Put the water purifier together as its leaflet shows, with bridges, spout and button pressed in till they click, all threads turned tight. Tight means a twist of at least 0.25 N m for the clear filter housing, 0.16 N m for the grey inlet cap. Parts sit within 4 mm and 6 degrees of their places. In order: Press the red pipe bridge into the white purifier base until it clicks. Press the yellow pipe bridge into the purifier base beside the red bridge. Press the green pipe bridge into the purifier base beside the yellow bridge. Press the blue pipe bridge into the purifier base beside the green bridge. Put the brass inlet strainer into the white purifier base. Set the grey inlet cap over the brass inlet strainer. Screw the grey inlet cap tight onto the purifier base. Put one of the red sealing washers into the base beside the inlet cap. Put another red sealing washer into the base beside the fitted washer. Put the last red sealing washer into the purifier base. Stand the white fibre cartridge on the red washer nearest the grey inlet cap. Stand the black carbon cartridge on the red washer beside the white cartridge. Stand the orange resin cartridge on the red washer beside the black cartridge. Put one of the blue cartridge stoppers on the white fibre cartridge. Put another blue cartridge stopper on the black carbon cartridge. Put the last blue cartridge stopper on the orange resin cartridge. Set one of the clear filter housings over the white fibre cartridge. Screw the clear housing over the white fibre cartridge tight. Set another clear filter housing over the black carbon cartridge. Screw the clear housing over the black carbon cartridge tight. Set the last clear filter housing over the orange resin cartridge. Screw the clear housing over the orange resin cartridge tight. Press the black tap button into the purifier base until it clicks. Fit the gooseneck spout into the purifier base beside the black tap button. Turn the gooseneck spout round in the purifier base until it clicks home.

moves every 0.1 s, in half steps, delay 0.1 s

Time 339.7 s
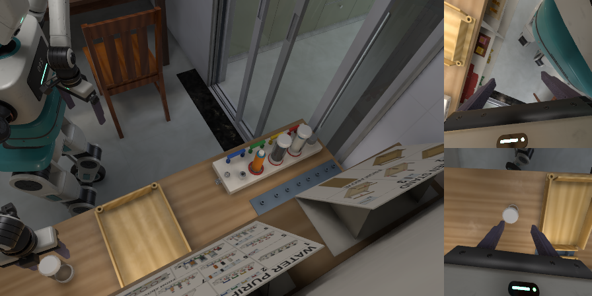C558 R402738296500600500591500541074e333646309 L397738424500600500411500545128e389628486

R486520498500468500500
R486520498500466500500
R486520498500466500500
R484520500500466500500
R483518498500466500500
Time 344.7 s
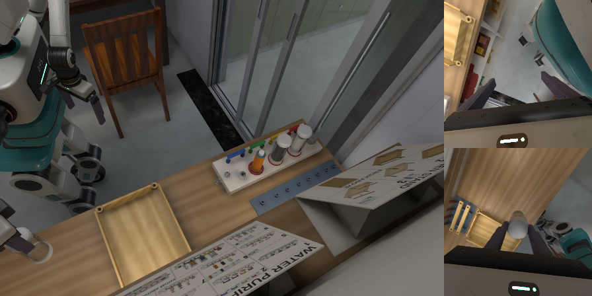C558 R396702300500600500418500558056e324656307 L397738424500600500411500545128e389628486

R502488501500490500500e502492504
R499496502e497496503
Re499498502
R500500500500500500500
B501500501
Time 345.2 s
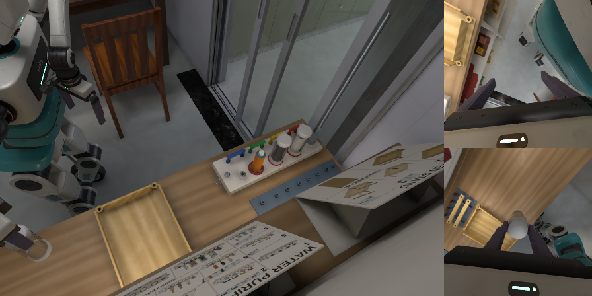C558 R396700301499600500415500552056e325655307 L397738424500600500411500545128e389628486

B507500507
B519500518
B533501532
L506502502 B544502543
R507500504 B553503552
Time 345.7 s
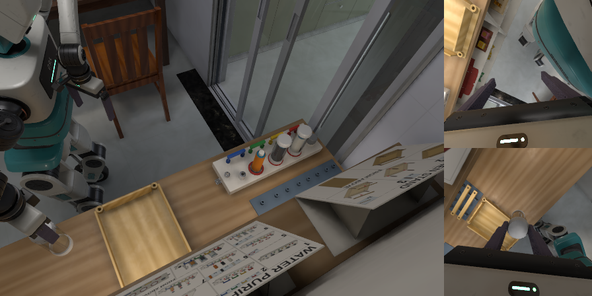C558 R414700306500600500411500546056e339655307 L406737430501600500408501538128e393628490

B559503558
B562503561
B561503560
B558503557
B551503551
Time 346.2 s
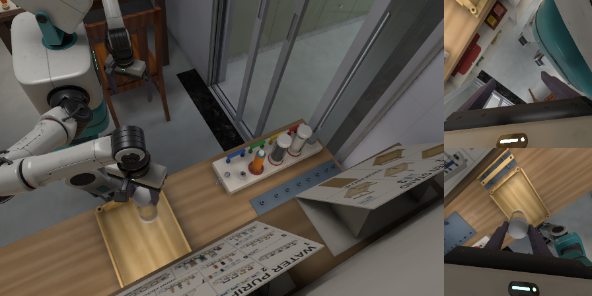C558 R472700334499600500403499525056e396655318 L437738452500600500401500517128e409628508

B542502542
B530501530
R495498496 B517500517
R494498495 B507500506
B509500503
